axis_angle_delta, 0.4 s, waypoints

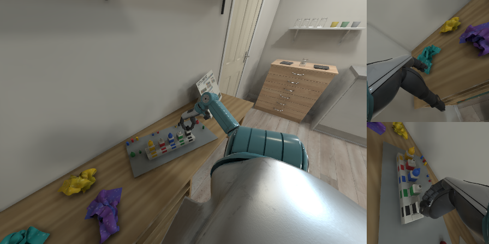R 369 -573 890, -1 -1 -100, 96 26 -1, 19, tips 15 29 124, 24 62 125, 7 64 125. L 373 179 914, -6 0 -100, -100 0 6, 96, tips 15 12 123, 21 -106 124, 4 -106 125. Base. Head -60 38. Camera 113 -75 1370, 39 -68 -61, -87 -50 0

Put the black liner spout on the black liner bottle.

right position: 0.1 0.1 -0.2; rotation: 0.00 0.00 -1.00 52.7; gripper: 0.4; thumb: 0.1 0.9 -0.2; index: -0.1 -0.4 -0.1; middle: -0.1 -0.6 -0.2
left position: 0.0 0.0 0.0
base: 0.0 0.0 0.0
